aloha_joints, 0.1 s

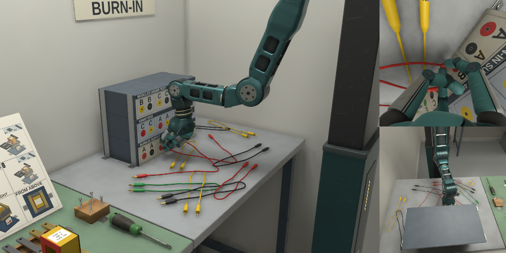R joints -8 14 79 1 -104 8, 501 53 887, 47 0 -88, 88 1 47, 19, tips 0 30 107, 11 6 150, -10 6 150. Torso joints 836. Base. Camera -317 1080 1441, 54 -77 -34, -82 -58 -1
[-0.141, 0.238, 1.379, 0.025, -1.820, 0.139, 0.13, 0.000, 0.030, 0.107, 0.011, 0.006, 0.150, -0.010, 0.006, 0.150, 0.836, 0.000, 0.000, 0.000]

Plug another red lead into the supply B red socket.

[-0.139, 0.258, 1.349, 0.025, -1.808, 0.137, 0.13, 0.000, 0.030, 0.106, -0.010, -0.006, 0.135, 0.011, -0.006, 0.134, 0.836, 0.000, 0.000, 0.000]
